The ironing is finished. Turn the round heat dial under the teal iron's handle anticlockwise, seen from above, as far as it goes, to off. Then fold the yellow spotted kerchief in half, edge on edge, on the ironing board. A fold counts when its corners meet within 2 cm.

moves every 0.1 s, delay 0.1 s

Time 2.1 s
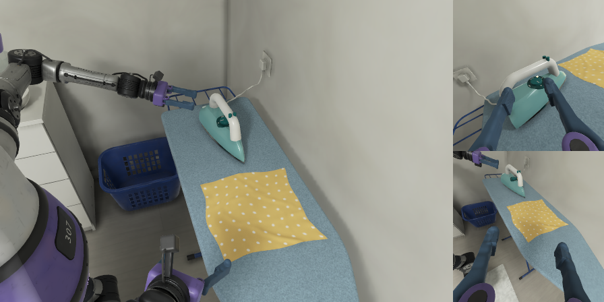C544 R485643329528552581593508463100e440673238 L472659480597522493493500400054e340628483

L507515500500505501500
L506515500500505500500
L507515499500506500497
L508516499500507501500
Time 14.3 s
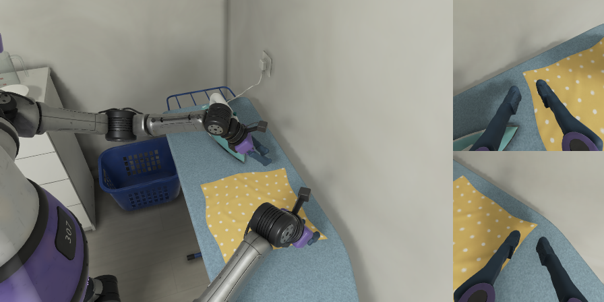C544 R550678363553574541562500421032e468661286 L530678430568573506508500400030e418658444

hold
R505504504500500500496 L506503500500501501500
R511508508499500501492 L514508500500501502494
R518514514498500502500e509481518 L524514500499500502500
R523518517498501503495e511474526 L529519501499500503490
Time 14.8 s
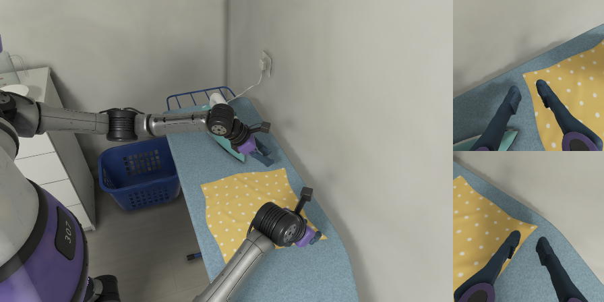C544 R553680365552575541562500421025e469659289 L533679430567574505507500400030e420656442

R523519516498502503500 L529519501500500504500
R519518514498501502500 L524518500500500503500
R512515509 L515516500
R506514505 L508515501
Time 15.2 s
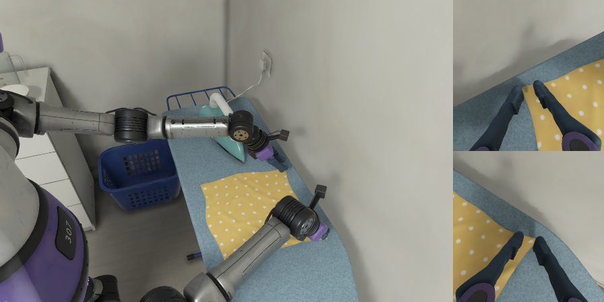C544 R562688372549579538560500420020e472648302 L546688430563578504507500400020e431647431

R503513502 L505513500
R502512501 L503511500
R501507500 L501507500
hold
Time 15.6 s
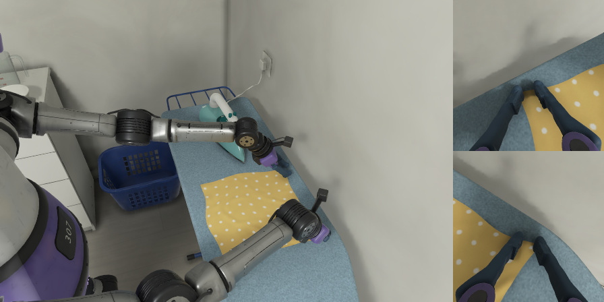C544 R564693374549578538561500420020e472645307 L548693430563577504507500400020e433645426

L500505500500500501500
hold
R501505500499500501496 L500505500500500501496
R500505501
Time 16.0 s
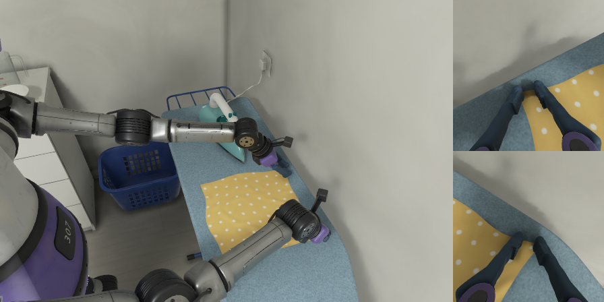C544 R564693374550578538560500420019e472645307 L548693430563577505507500400020e434645426

R500505501500501500492 L500505500500500501492
L500505499
R500505499499500501497 L500505500500500501497
R500505500 L500505500
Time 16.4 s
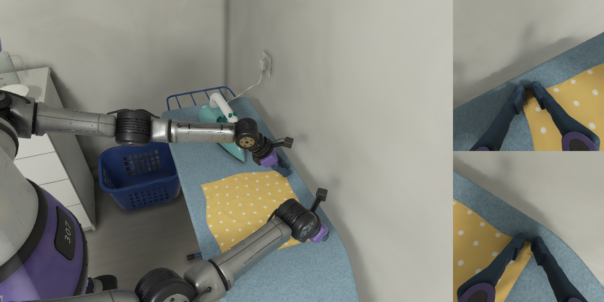C544 R564693374550578537560500420009e472645307 L548693429563577504507500400010e434644425

R500505501500500500497 L500505500500499500497
R499505501500500500500
R500505499499500501505 L500505500500500501500
R500505500
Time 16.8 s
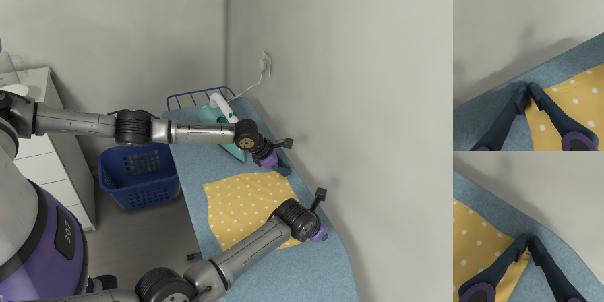C544 R564693374550578537560500420002e471645308 L548693429563577505508500400002e434645425

R500505500500500501495 L500505500500500501495
hold
hold
hold
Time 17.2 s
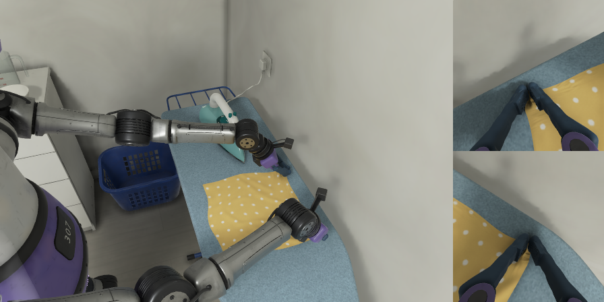C544 R564693375549578538560500420001e471645308 L548693429563577505507500400002e434644425

hold
hold
R500496499 L499496501
R499487499 L498487500
R493475497 L492476498e492504520
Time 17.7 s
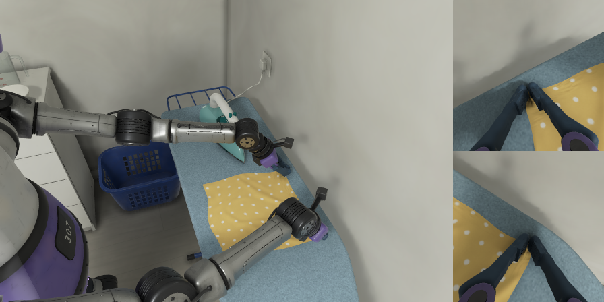C544 R564692374549579537560500420001e472645307 L548692429563578505507500400001e434645426

R484470495e505509472 L484471496
R481477494e504508473 L482477495
R484486496 L485485496
R491494498 L491493498
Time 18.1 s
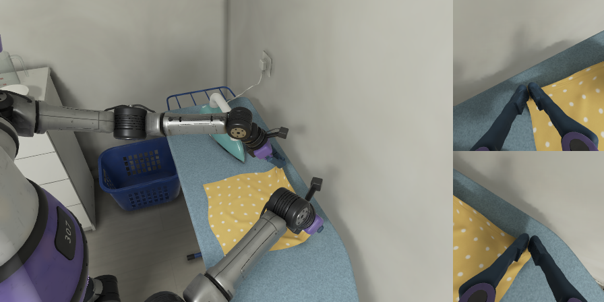C544 R557681373549579537560500420001e473648298 L542681427563578505507500400001e429647435

hold
hold
hold
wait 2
R494498498500500499500 L494499498
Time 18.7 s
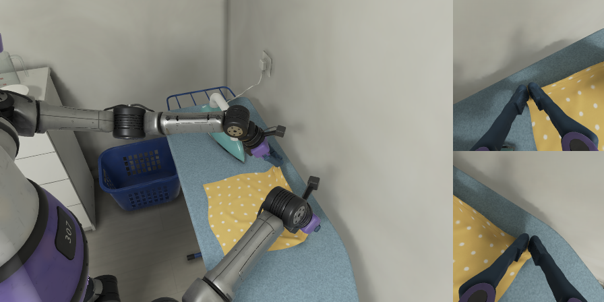C544 R556680372549579537560500420001e473649295 L540680427563578505507500400001e427649437

R486497496 L486497496500500499500
R475497493501500499500 L474496494500500498500
R467498492501500499500 L466498492
R463502491501500498500 L462502491500500499500
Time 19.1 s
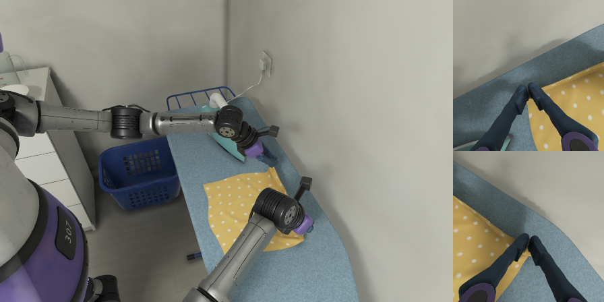C544 R550679371550578538560500420001e472653290 L534679425564577505507500400001e422653441

R463506490502500498500 L462507491500500498500
R464510490502500499500 L463510491500500498500
R466511491501500499500 L465511491500500499500e473519510
R467511492501500499500 L467511492500500499500
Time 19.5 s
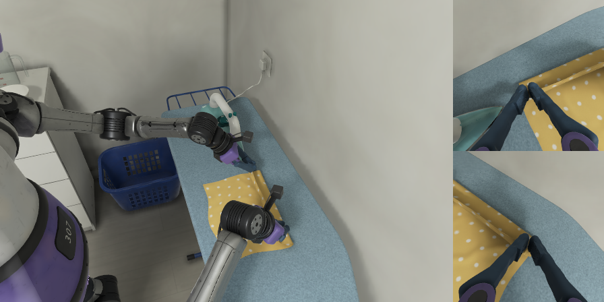C544 R533681366553575540560500420001e467663278 L517681421566575505507500400001e410662450

R470510493501500499500 L469510493500500499500
R477508494501500499500 L475508494500500499500
R484506496 L483506496
R492504497 L492504498
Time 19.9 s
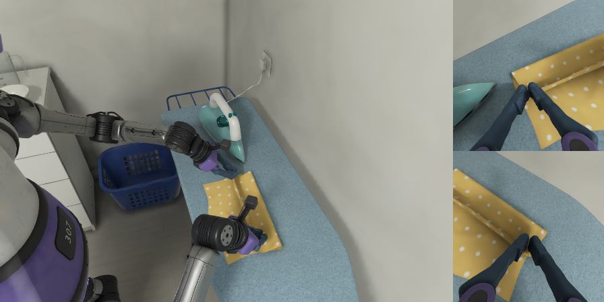C544 R520685363554573541560500420001e461669270 L504685418568573505508500400001e399668453

hold
hold
R500500501
hold
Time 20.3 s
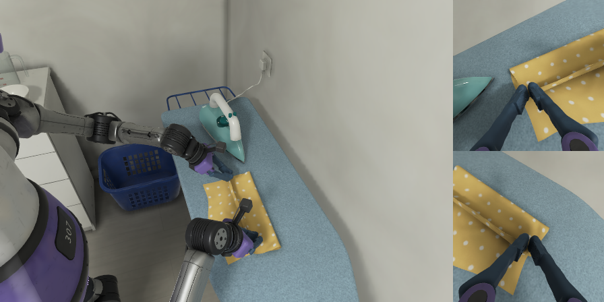C544 R518686363554573541560500420001e460670269 L502686418568573505508500400001e398668454

hold
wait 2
R500500500500500499500
hold
hold
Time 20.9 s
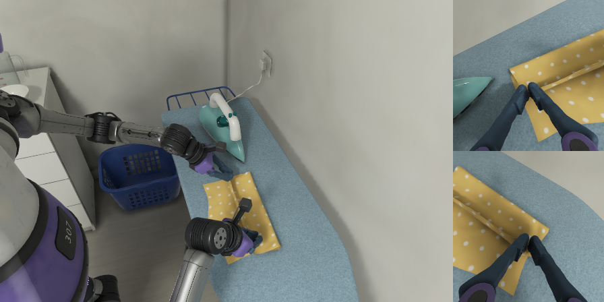C544 R518686363555573541560500420001e460670269 L502686418568573505508500400001e398668454

hold
hold
hold
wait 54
Re502497498
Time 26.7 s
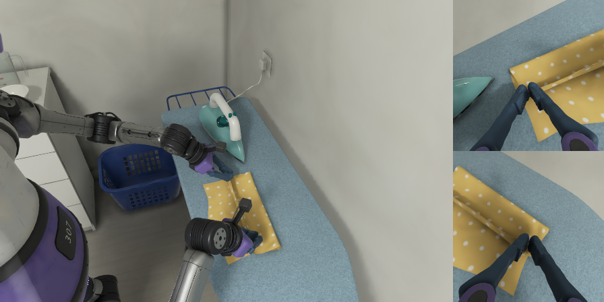C544 R518686363555573541560500420001e460670269 L502686418568573505508500400001e398668454

Re510486492
Re517477487
Re518473487
Re517472489
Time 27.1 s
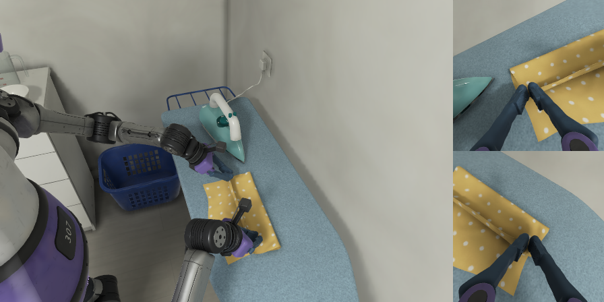C544 R518686363555573541560500420001e464664266 L502686418568573505508500400001e398668454

Re516471491
Re515471493
Re514470494
Re513470496
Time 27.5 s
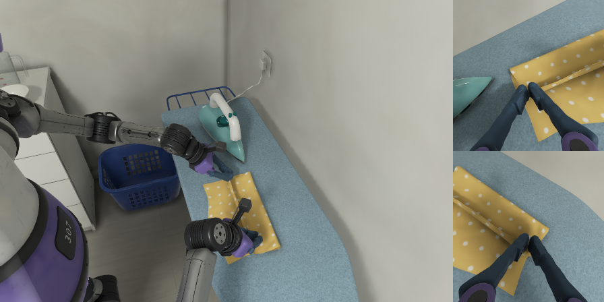C544 R518686363555573541560500420001e471652262 L502686418568573505508500400001e398668454

R499500499501500499500e508480496 L496499498501500498500
R497500498502500497500 L491499496501500494500
R494499497505499494500 L486499495501500491500
R492498496507499491500 L483499494501500490500
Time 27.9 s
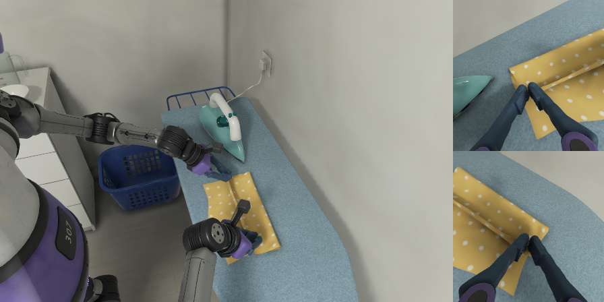C544 R518686362557571542560500420001e474644260 L500686417571570506508500400001e395669455

R491497498507500491500e498495489 L483499493500500490500
R493498499506500493525e510468495 L485499494500500491525
R498499497503500496500e512464499 L490499497501500494500
hold
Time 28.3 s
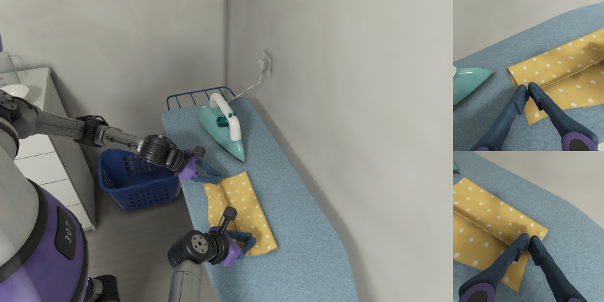C544 R514685361565559549560500420001e474640256 L493685414580559506508500400002e385673456

L500500499
hold
hold
hold
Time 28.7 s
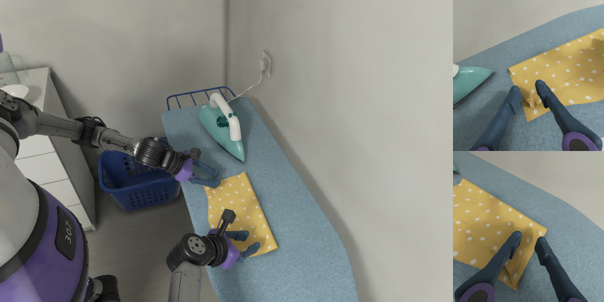C544 R514685361565558549560500420026e476635256 L492685414582557506508500400027e384674456

L500500500
R500498500 L500498500
R499491500 L499491500
R499483499 L499483500
R499474499498500502500 L498474500499500503500e513492502
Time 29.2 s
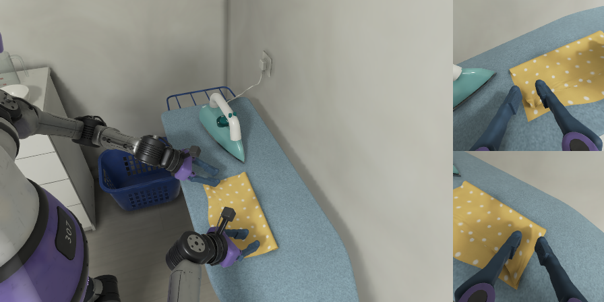C544 R514683361565558549560500420026e476635255 L491682414582557506508500400027e384673457

R498469499496500505500 L498469500499500507500e520489501
R499473500495500506500 L498474499499500508500
R499482500496500506500 L499482499500500507500
R499491500497500504500 L500491500500500505500
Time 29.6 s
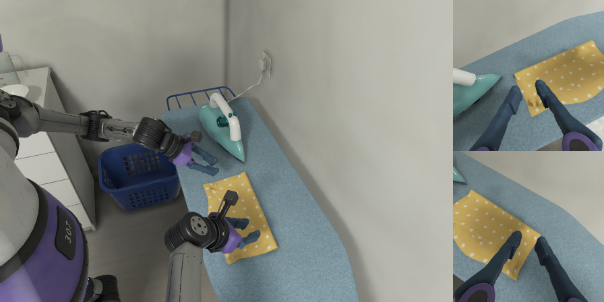C544 R513671360561565546560500420026e478626255 L490671414576565506508500400027e392669457

R500498500499500501500
hold
hold
R500501499500500500496 L500501500500500500495
R498504499499502502500 L500505499500499503500
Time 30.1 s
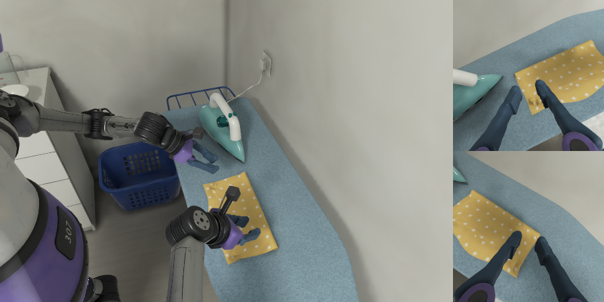C544 R513669360559567545560500420026e478624256 L491669414574567506508500400027e395667457

R496508498497504505489e502498506 L501510498499498506486
R494514497495507508500e504496512 L501517497498496510500
R491519496494509510493 L501522497498494514494
R490521496493510512500 L501524497498494516500
